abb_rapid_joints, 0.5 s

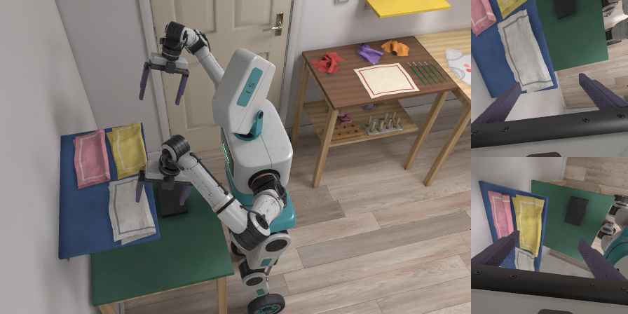R joints 139 57 -78 106 -56 105 -30, 353 -217 1331, 36 26 -90, -93 0 -37, 128. L joints 144 47 -98 96 122 -103 -45, 410 220 1305, 26 -10 -96, -95 12 -27, 126. Torso joints 401. Base. Camera 378 1025 2419, -16 -63 -76, -97 24 1
T_ROB_R: MoveAbsJ [139.1,57.2,-78.5,105.7,-55.6,105.2,-30.3], vmax, fine, tool0;
T_ROB_R: g_MoveTo 128.0;
T_ROB_L: MoveAbsJ [144.4,47.0,-98.4,95.5,122.5,-103.1,-44.8], vmax, fine, tool0;
T_ROB_L: g_MoveTo 126.0;
Set_torso [400.8];
Set_base [0.0,0.0,0.0];

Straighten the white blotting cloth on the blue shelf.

T_ROB_L: MoveAbsJ [135.9,39.7,-103.5,78.8,117.2,-104.9,-64.7], vmax, fine, tool0;
T_ROB_L: g_MoveTo 110.0;
Set_base [-0.1,0.0,0.0];
